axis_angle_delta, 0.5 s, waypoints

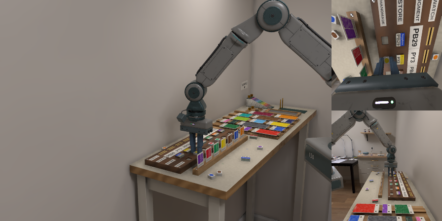R 547 -196 15, -1 0 -100, 77 -64 0, 17. Base. Camera 756 1027 491, -8 -96 -25, -100 9 -2

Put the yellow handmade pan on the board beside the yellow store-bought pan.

position: 0.0 0.0 0.0; gripper: 3.2
base: 0.0 0.0 0.0
